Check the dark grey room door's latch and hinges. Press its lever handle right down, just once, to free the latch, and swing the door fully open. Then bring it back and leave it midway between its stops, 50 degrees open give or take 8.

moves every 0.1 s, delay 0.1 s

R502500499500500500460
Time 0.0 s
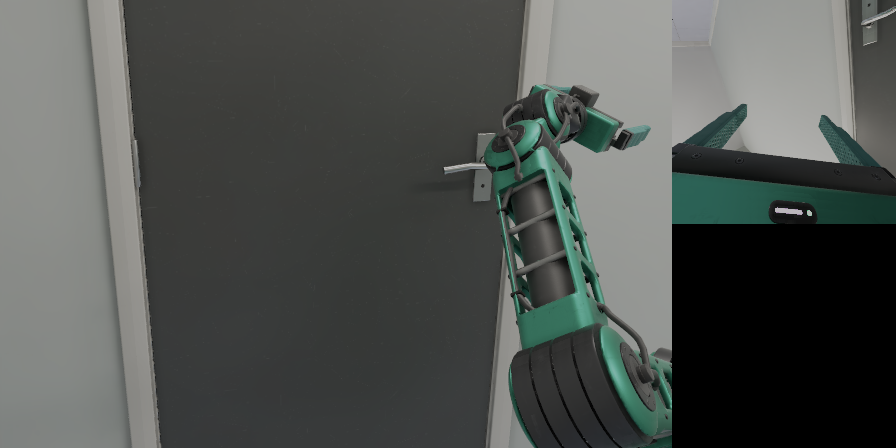C518 R609542522563507578429465561128e557583376

R500499503500500502460
R498498510501500505460
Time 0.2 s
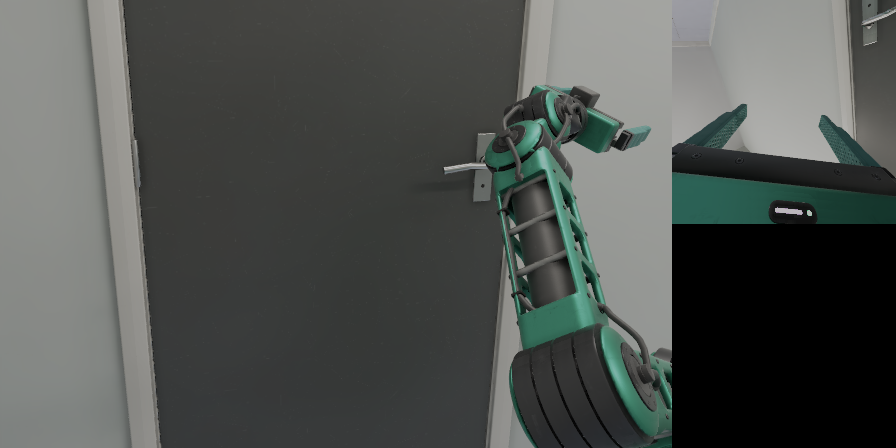C518 R609543522563507578429465561128e557583376

R495497521501499511460
R492497529502499516462
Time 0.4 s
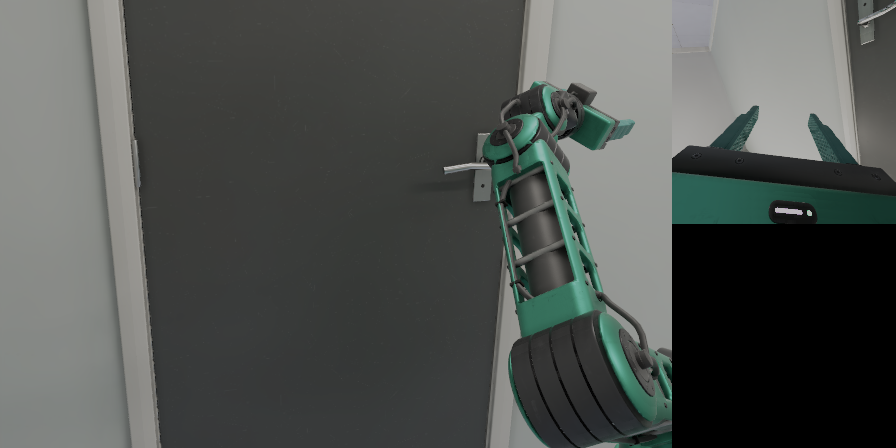C518 R608542526562510578431461560077e557580377

R490498537502500521500
R488498542502500526500
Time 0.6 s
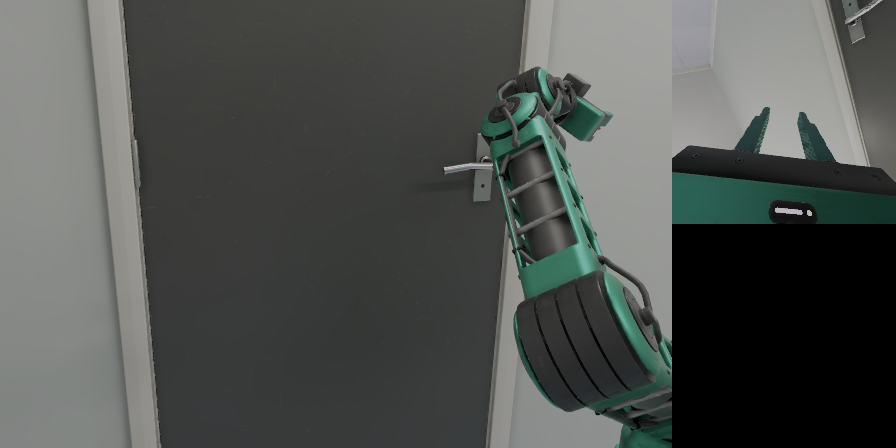C518 R605542533560517578437450560050e558573382

R490499544502502530500
R490501540502503531500
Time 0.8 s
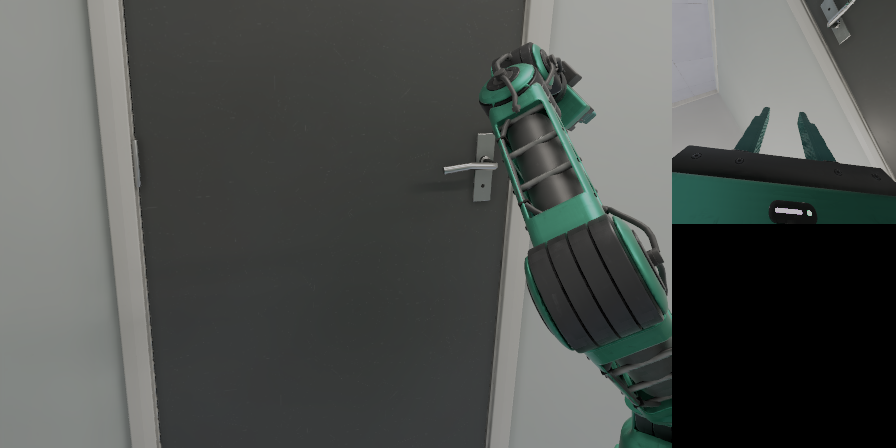C518 R603542543556529578450437559050e562562389

R490502535501504530500
R492503530501505529500
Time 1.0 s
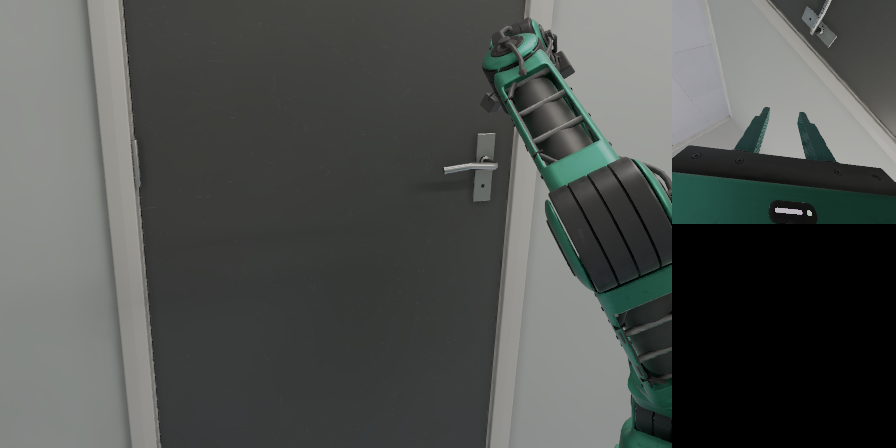C518 R600542552550540577468427560050e568550398

R493505528500507529500
R495505523500509529500
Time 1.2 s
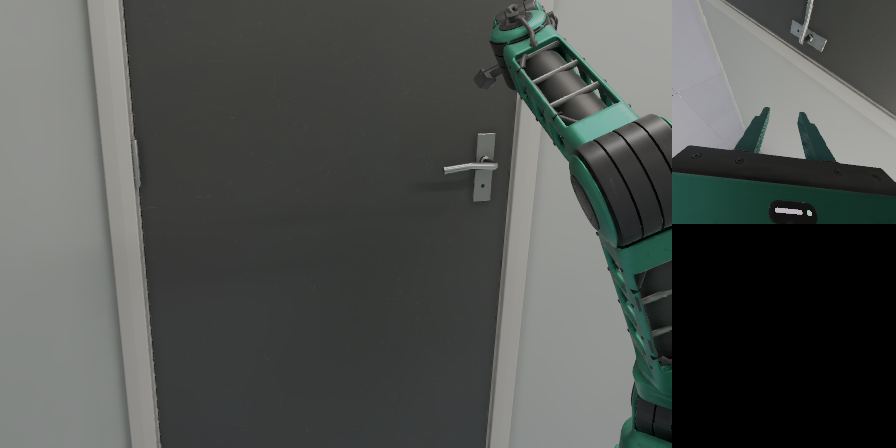C518 R598543558544550574488421560050e576541406

R496506521499510529500
R496506518498511529500
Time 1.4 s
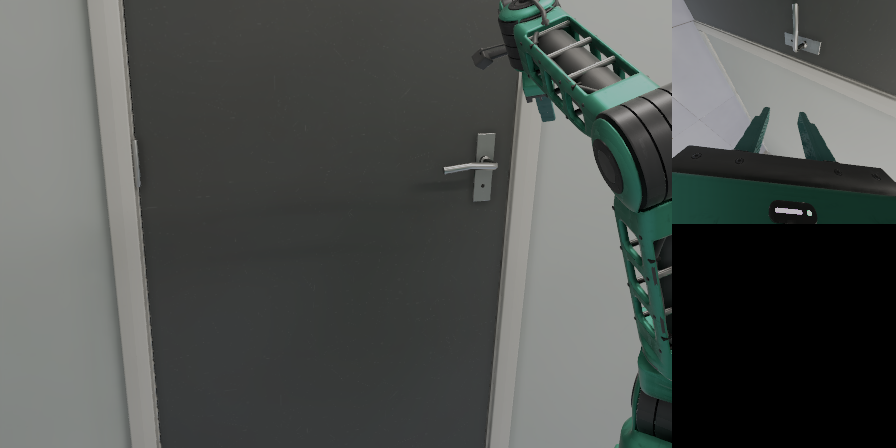C518 R597545564537560571510421561050e584534413

R497508516497513527500
R497509514497514526500
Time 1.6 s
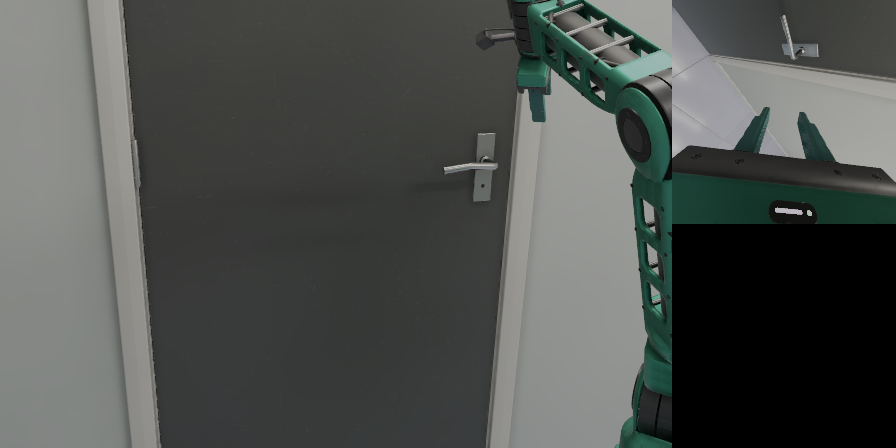C518 R596546568530568567532427560050e593528421

R498510513497515526500
R499510511496516525500
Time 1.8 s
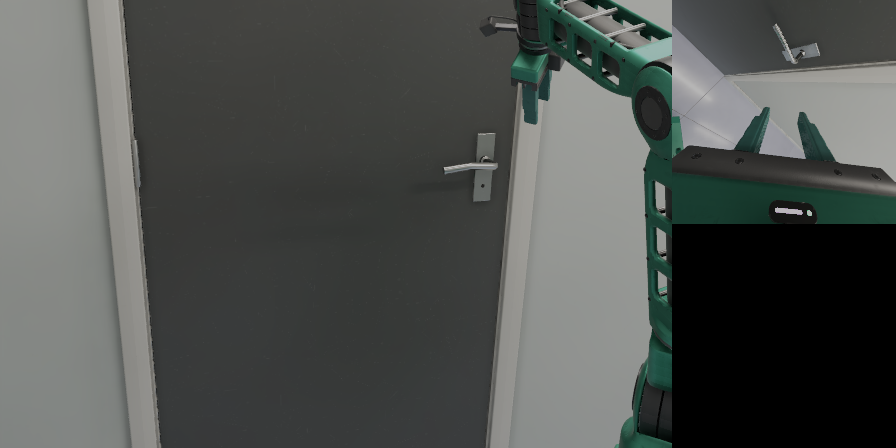C518 R595549571523575562552437557050e600524428

R499511511495517525500
R499512510495518524500
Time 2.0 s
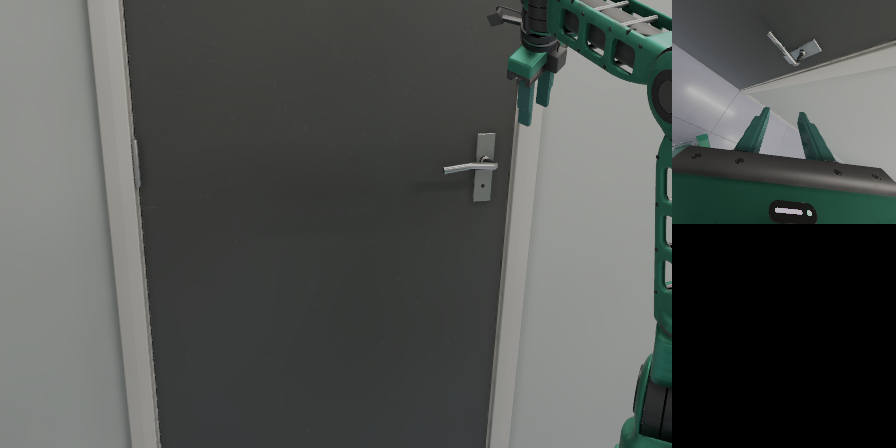C518 R594551574516581557570450551050e607521435

R499513510495520523500
R499514511494521522500
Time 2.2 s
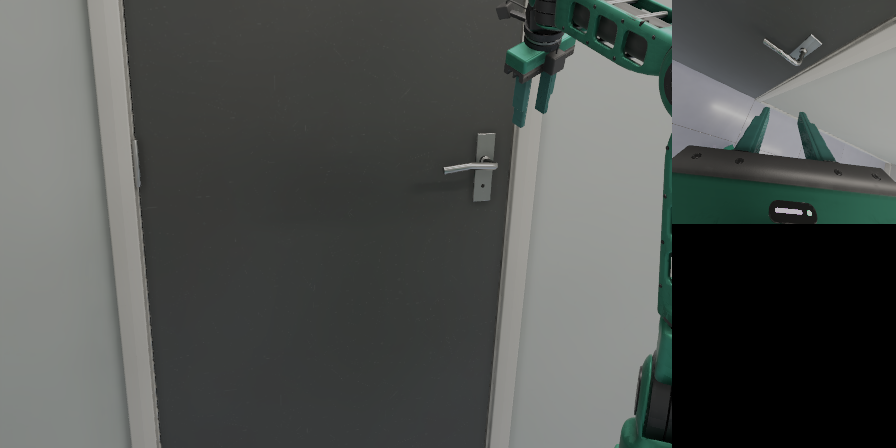C518 R593553577509585552584466542050e614519442

R498514513494521522500
R497514515494522521500
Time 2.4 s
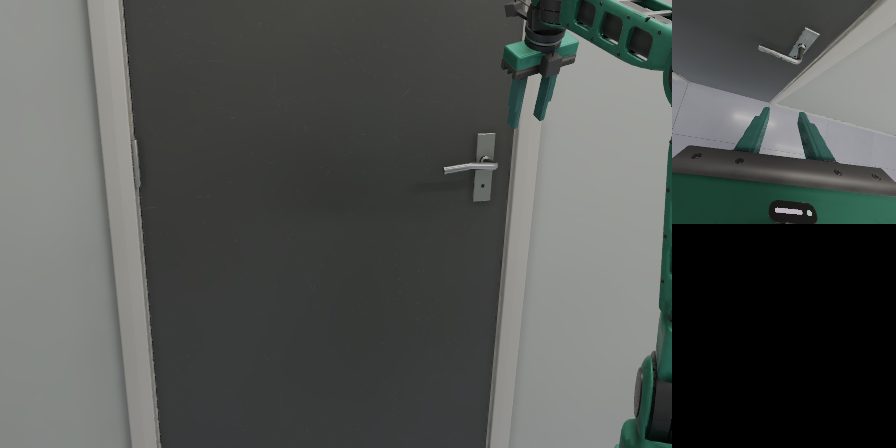C518 R592556581503588547594482528050e618519449

R497514516494523521500
R496514519494523520500
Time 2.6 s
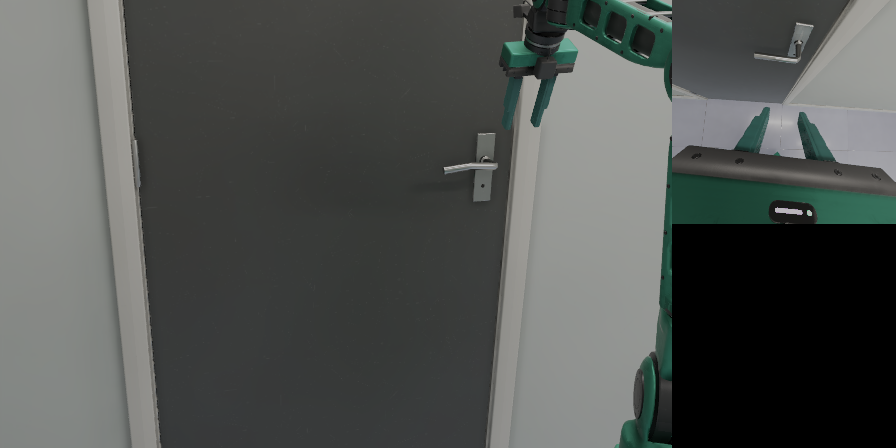C518 R590559584497590543599498512050e621518454

R495512520495524519500
R493513522495524519500
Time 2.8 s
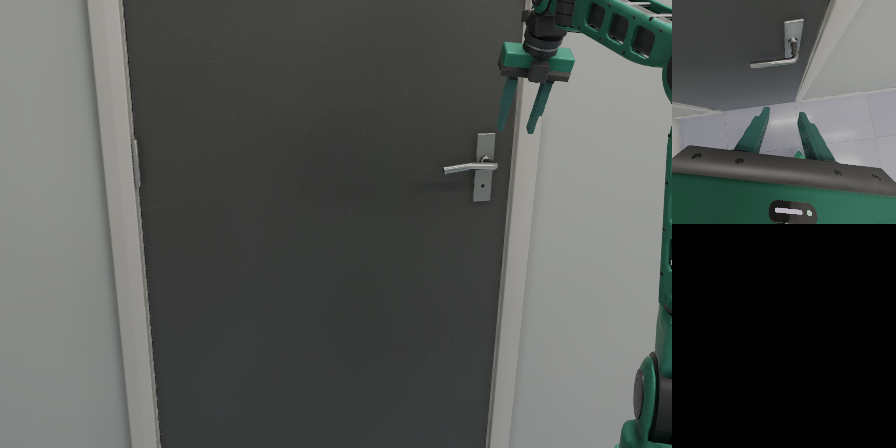C518 R589562589491591540599512494050e623519460

R492512523495524518500
R491513526494525517500
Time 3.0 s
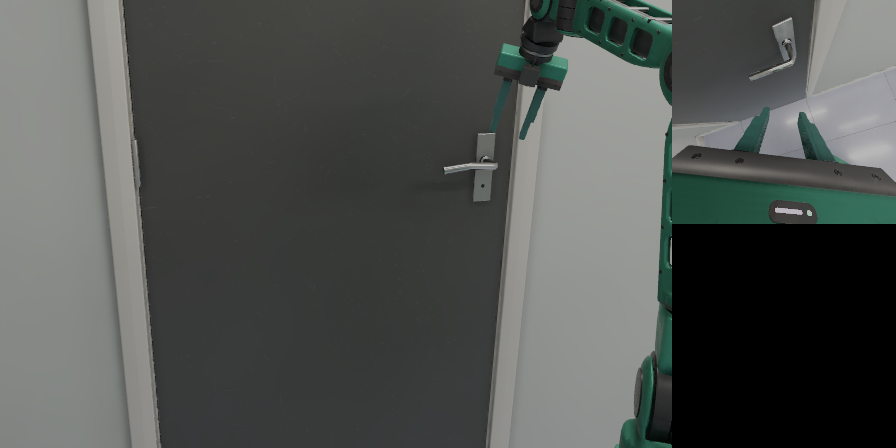C518 R587564595486591539593525475050e625519466

R490512525495524516500
R491511525496523515500
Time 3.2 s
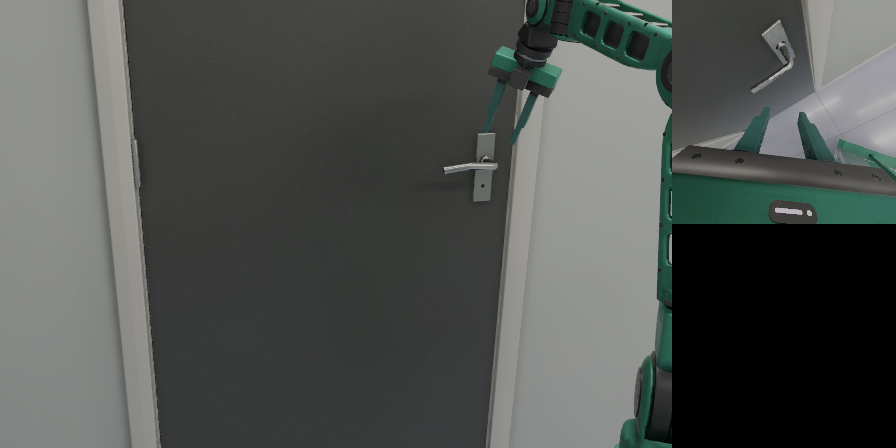C518 R584567601483591538583534456050e628520474

R491508521497520513500
R492509518497518512500
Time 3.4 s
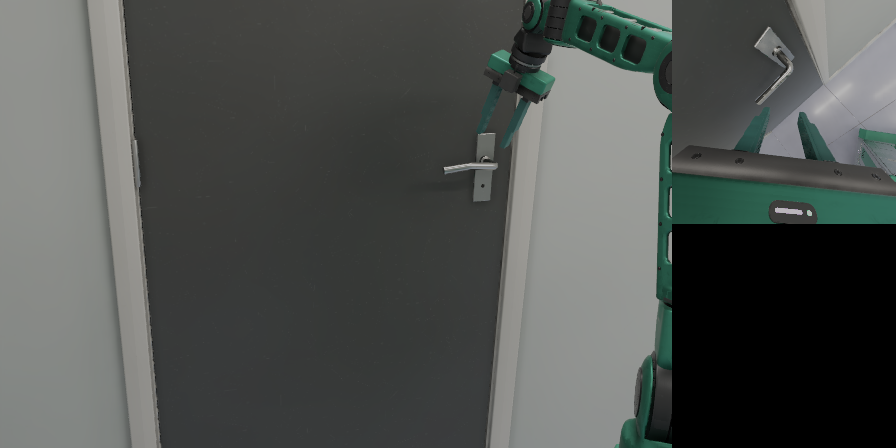C518 R582570607480590538571540442050e630522480

R494507516497517511500
R495507514497515509500
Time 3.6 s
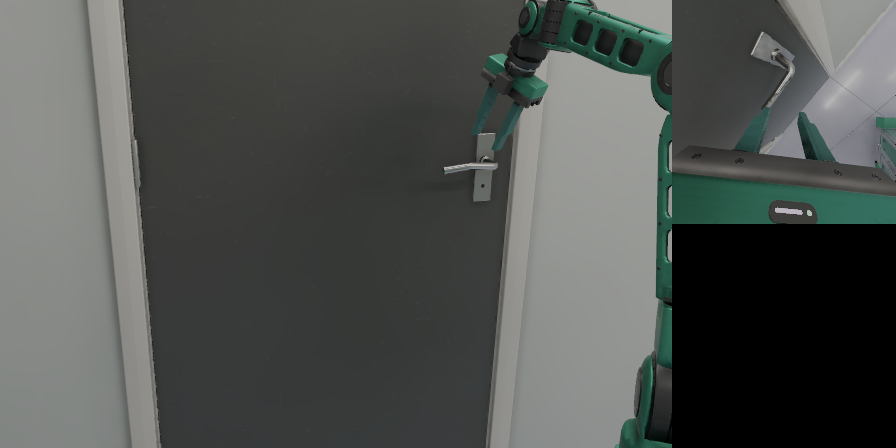C518 R580572611477589539558544432050e631523485

R496506511498513508500
R497505508499513508500
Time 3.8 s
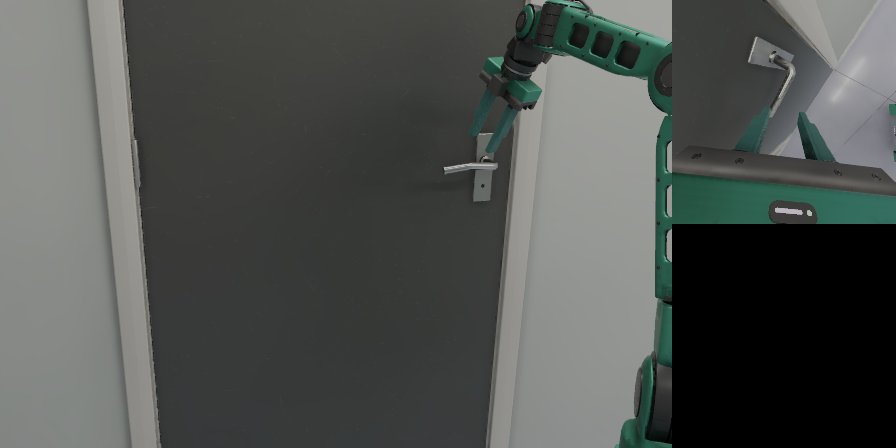C518 R579573614476589539547546425050e632524488

R498505507499512507500
R498505505498510506500
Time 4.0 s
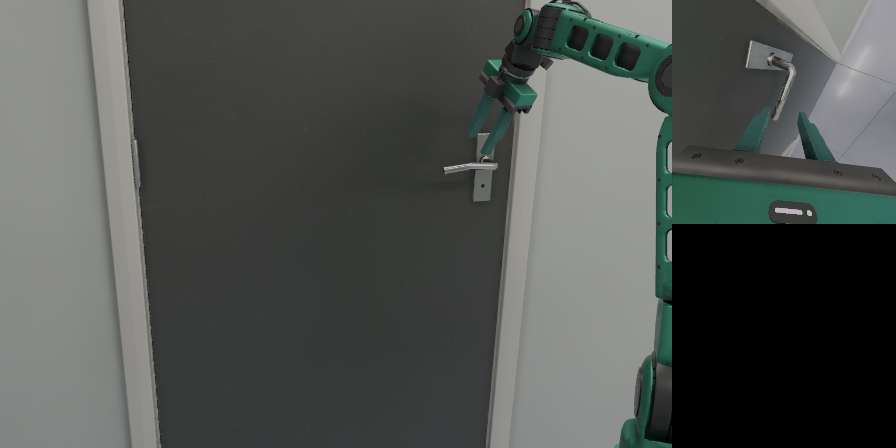C518 R577575616475588541537548420050e633525490

R499504504498509506500
R501503502499508505500
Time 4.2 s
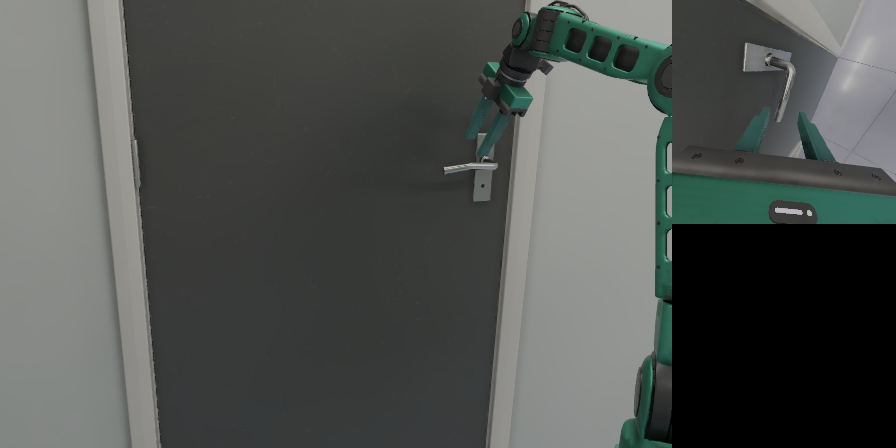C518 R577576618474587541529548417050e633526491

R502502500500505503500
R502500499500502502500
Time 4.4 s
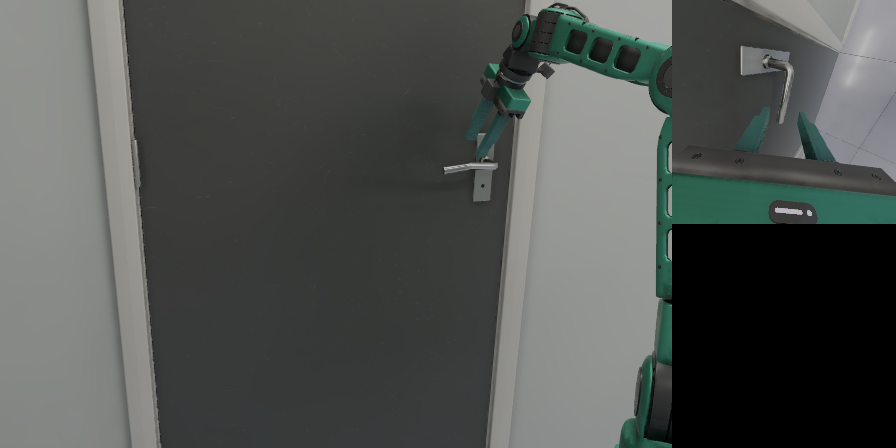C518 R576577618473587542523548415050e634526492

hold
hold
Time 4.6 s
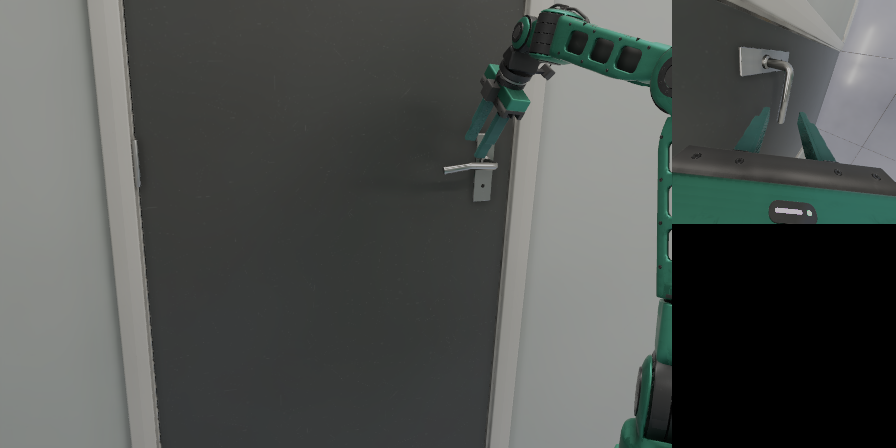C518 R576577618473587542521548415050e634526492

hold
R502500498
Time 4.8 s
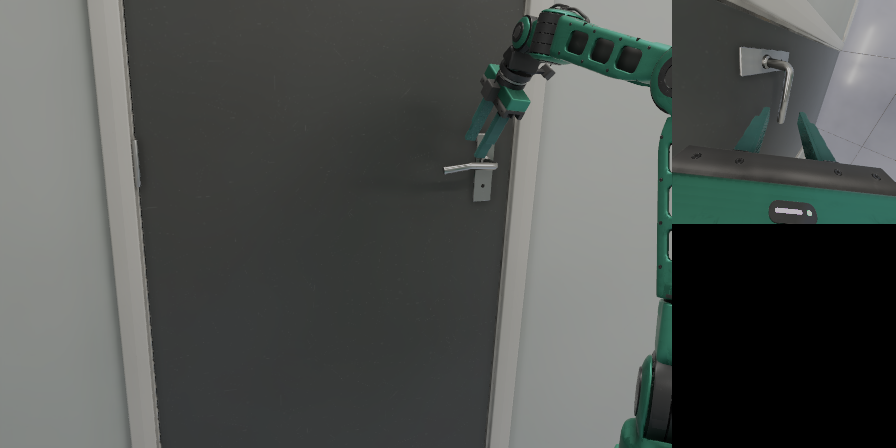C518 R576577618473587542521548415050e634526492

R501501498
R496505499501501498500
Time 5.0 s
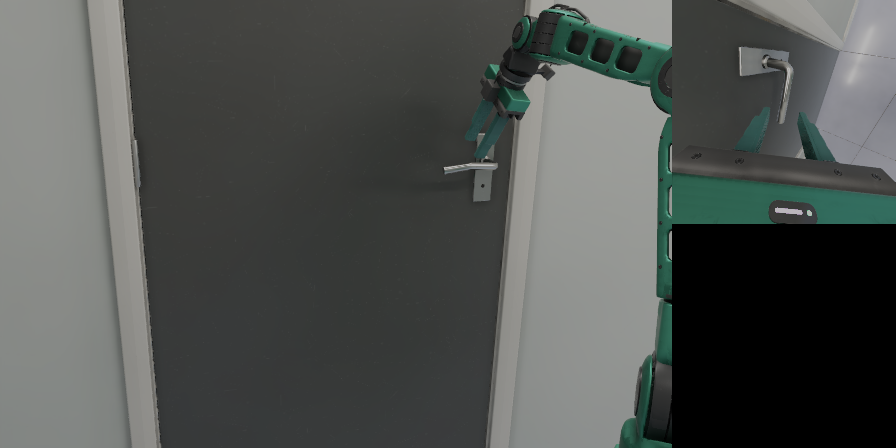C518 R576577618473587542522548415050e634526492

R492511502502503496500e480505515
R491518507504505492500e472506518
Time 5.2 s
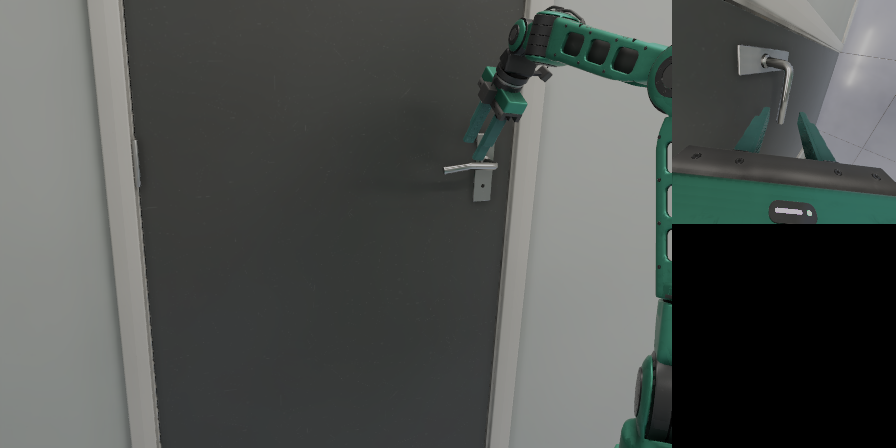C518 R574579619475587543522548415050e633526492

R495525512506507489500
R494529513505505491500
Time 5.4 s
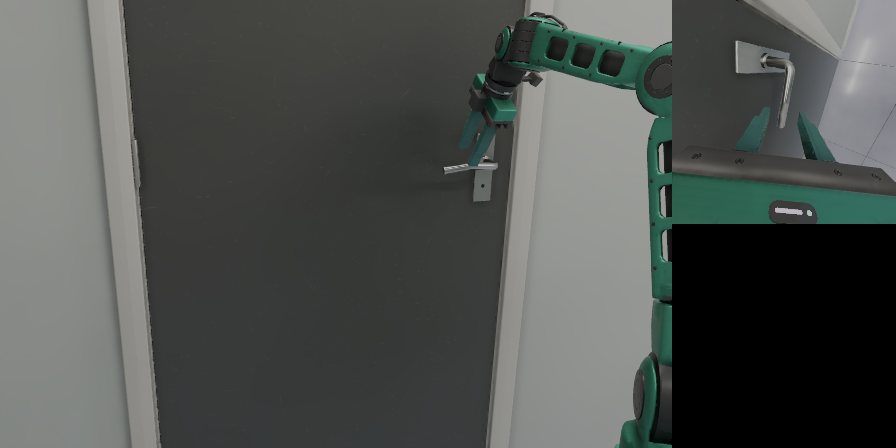C518 R572583621483587547521549416050e630526493

R497529514
R499523513501501499500
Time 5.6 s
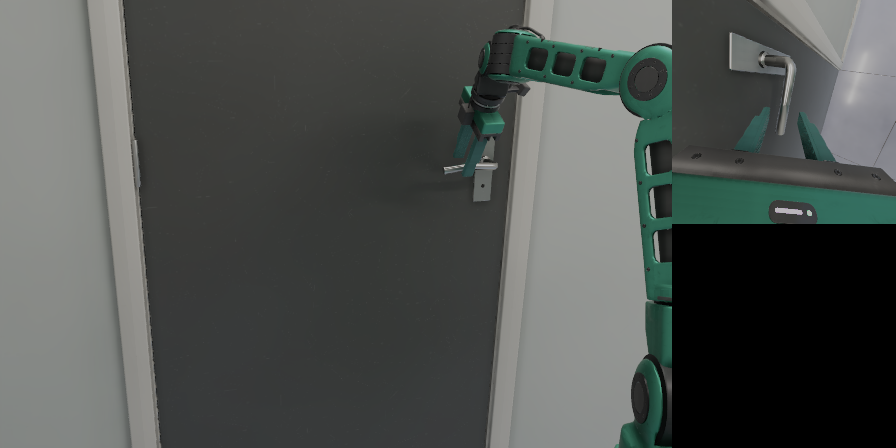C518 R571590624489586550521551416050e625527496

R499516509501500500460
R500508504500500500460
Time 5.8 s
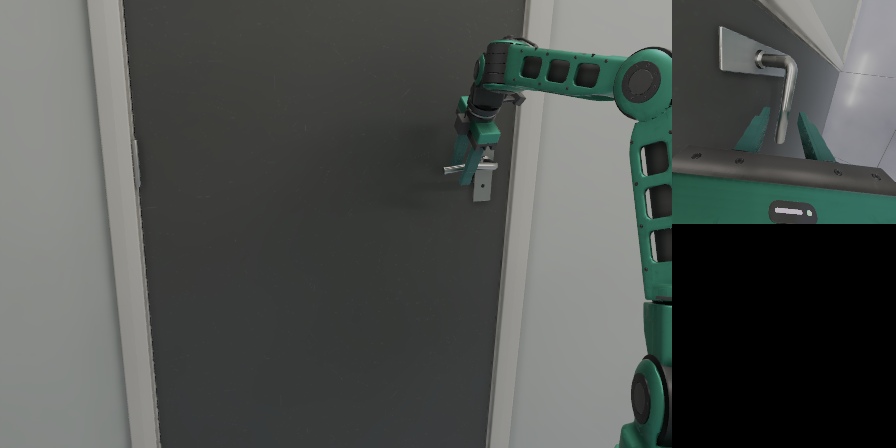C518 R570595627490586550521551417050e624528499

R502502501500500500460
hold
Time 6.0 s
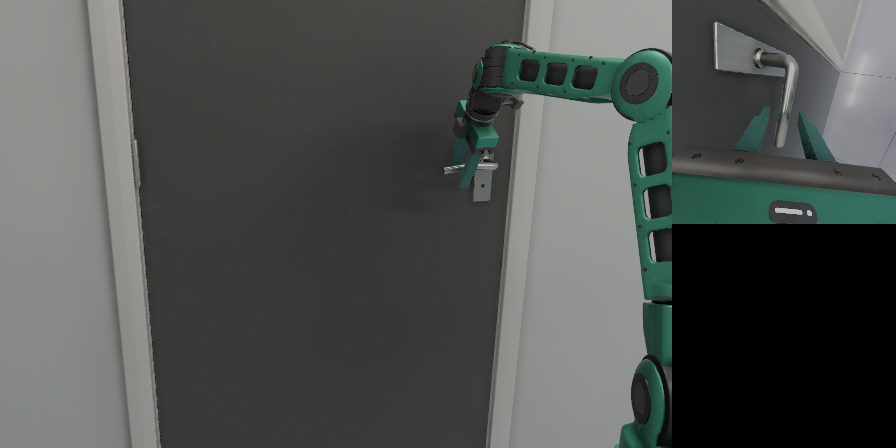C518 R570596628490586550521551417050e624529500

R502499499
R502499499500500500471
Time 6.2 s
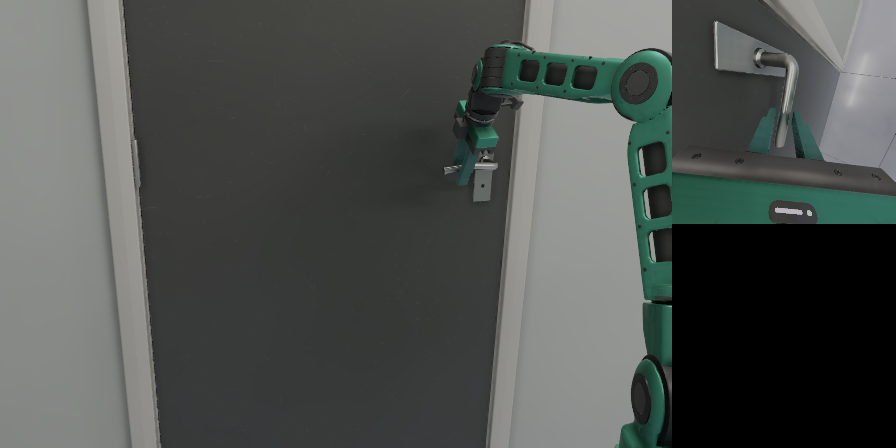C518 R570596628490586550521551417018e624529500

R502500499500500500500
hold
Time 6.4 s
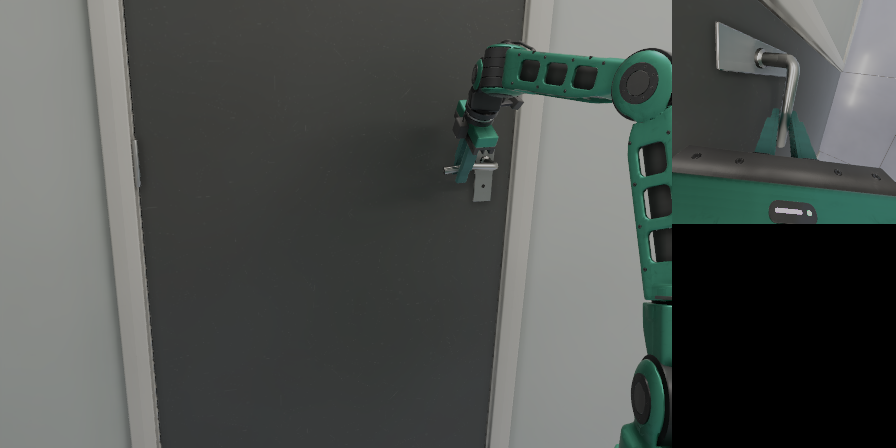C518 R570596628490586550521551417018e624529500

hold
R502503499501499497500
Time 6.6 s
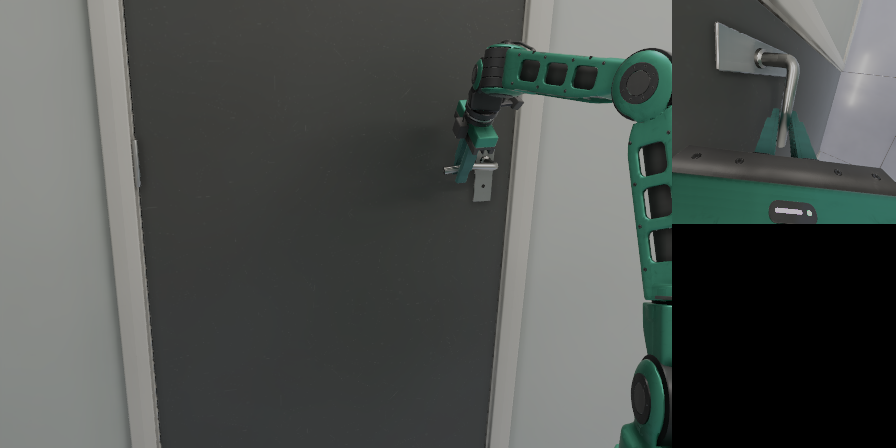C518 R570596628490586550520551417018e624529500

R503505499502499493500
R505509500503499488500
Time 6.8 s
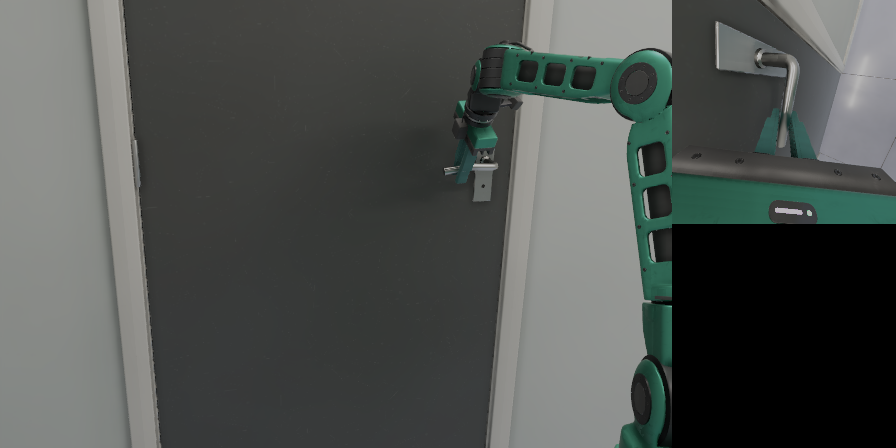C518 R570597628492586551522551417018e623529500

R506512500503499484500
R508513500504499482500
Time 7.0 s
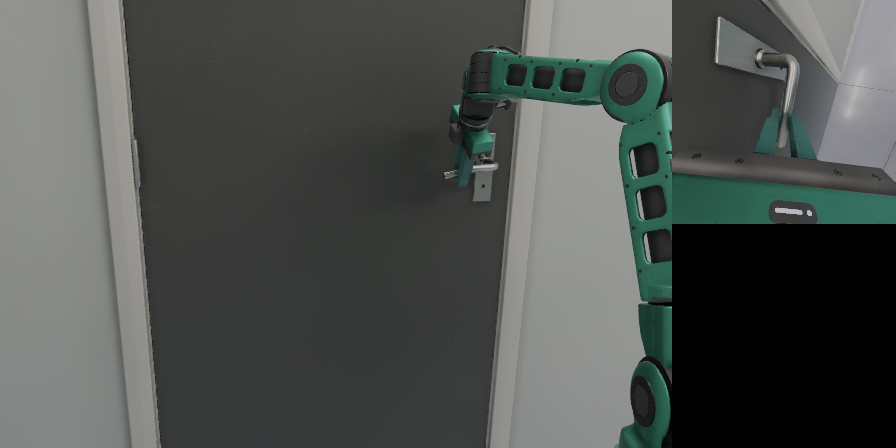C518 R571599628500585553527551418018e619529500

R509513500504499481500
R510513501504499482500
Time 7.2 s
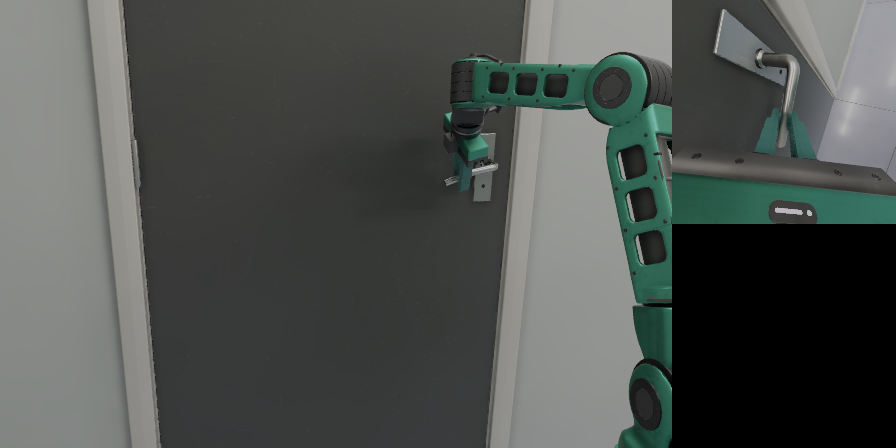C518 R572601629512582556533550420018e614530501

R511513501503500481500
R512513501503500480500
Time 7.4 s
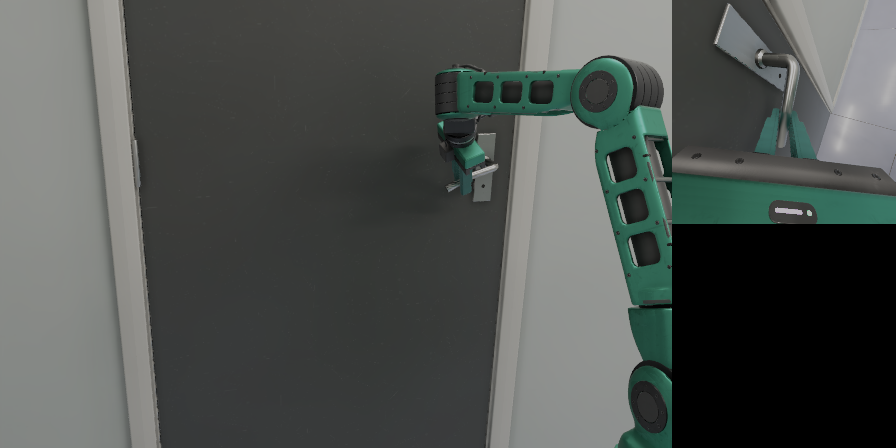C518 R574604629522577559540548422018e609531502

R512512502503499481500
R513512502503500481500
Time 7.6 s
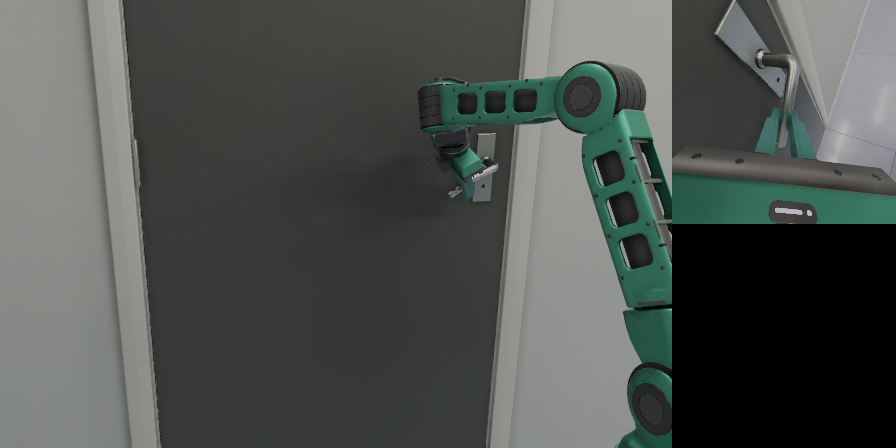C518 R576606630532572562546545424018e603533503

R513511502503500482500
R511509501502500485500
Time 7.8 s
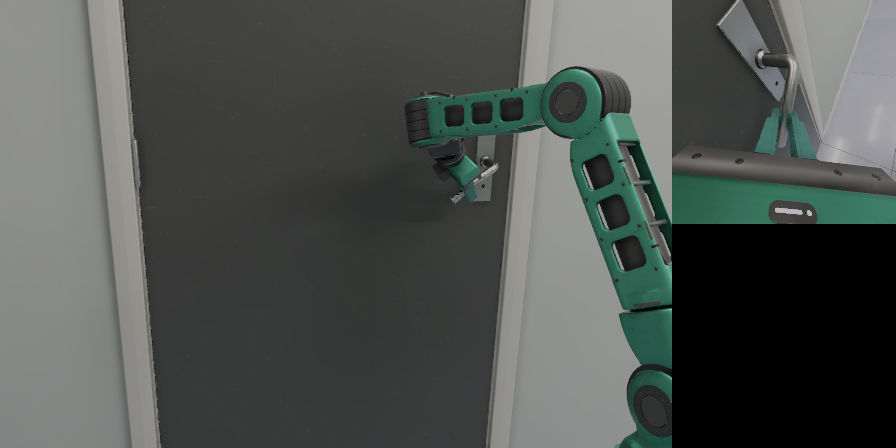C518 R578608630541565564551542425018e598535505

R509507501501500489500
R508506500499500492500
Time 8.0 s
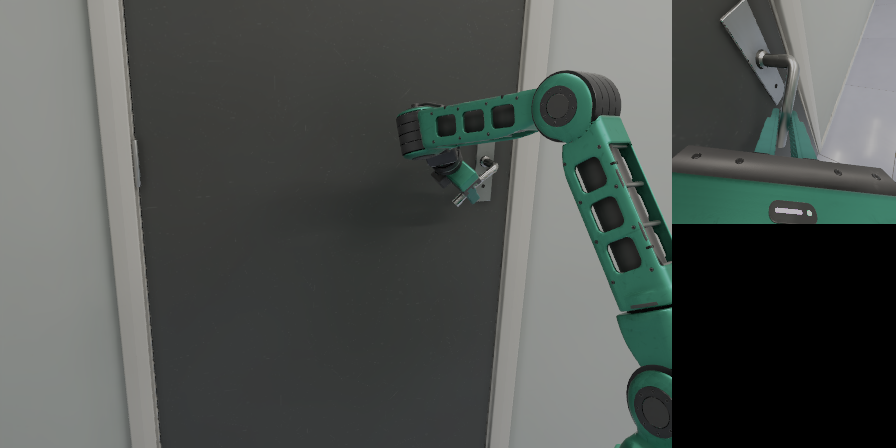C518 R579608630545560566554541427018e595536506

hold
hold
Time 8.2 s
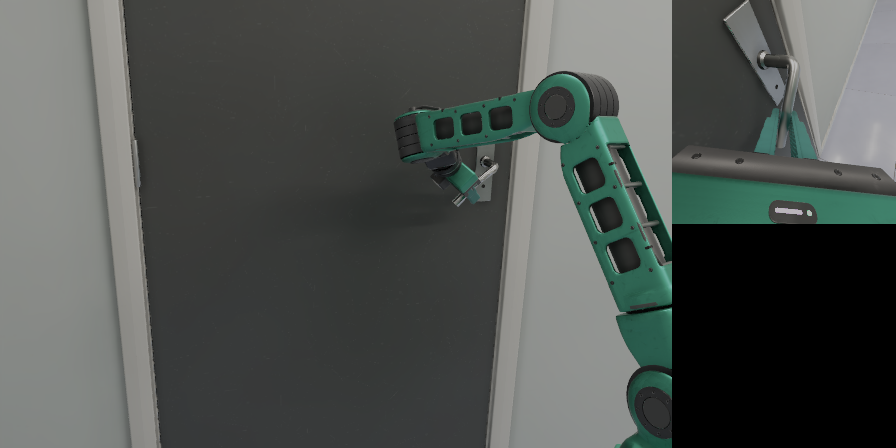C518 R579608630546558567555540427018e594537506

R509507494497502495500
R510507486497503496500
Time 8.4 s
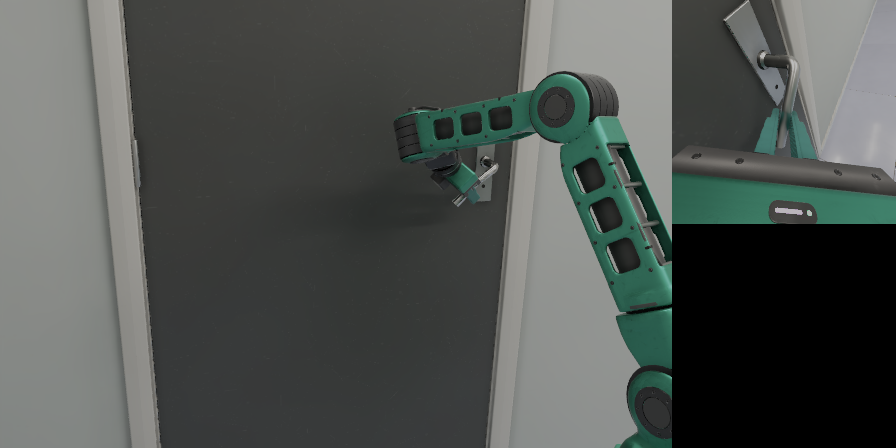C518 R579608630546558567555540427018e594537506

R511506475497504497500
R510505468496505499500
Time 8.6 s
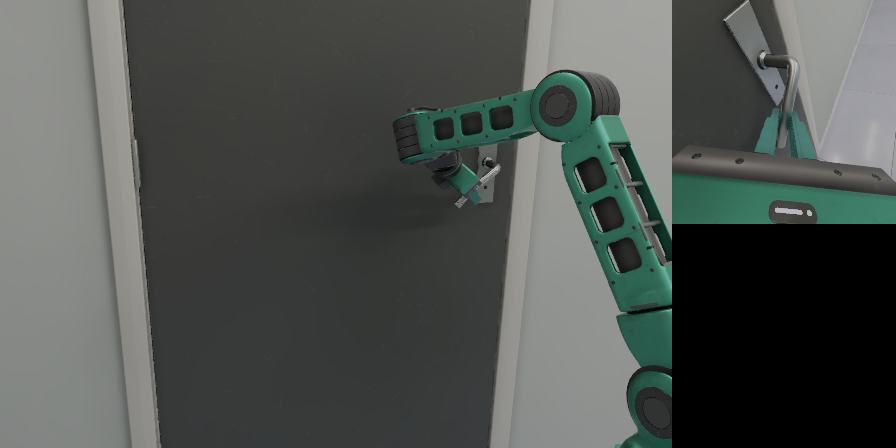C518 R580608626548558566553540426018e594536504

R506503465495505505500
R501499465495505511500
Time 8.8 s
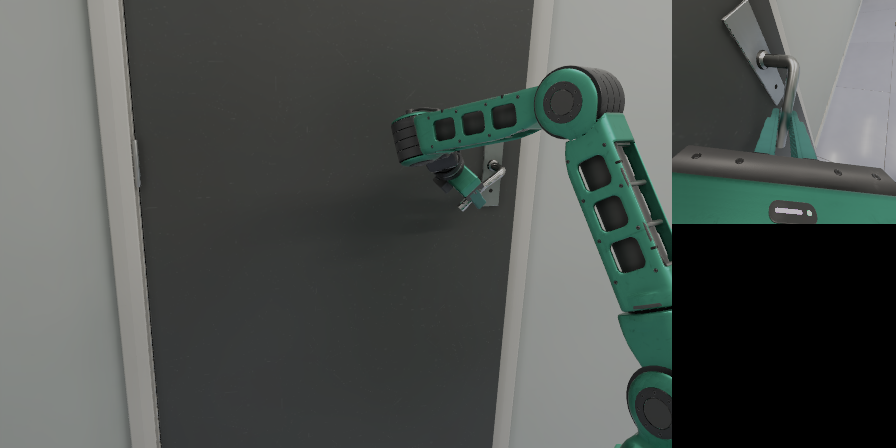C518 R581608619550560562549540422018e594534501

R498496467495503515500
R496494470495502517500e518491489
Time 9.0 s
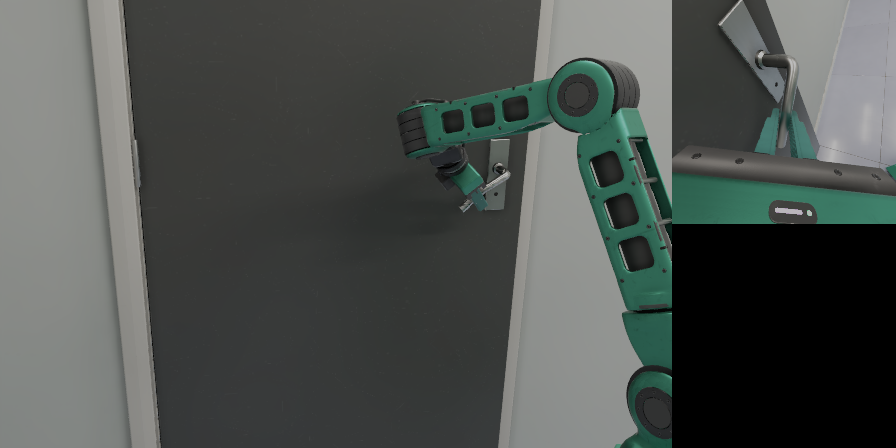C518 R580607611545567559541543420018e598531496

R496494473495502517500
R496493473496501517500
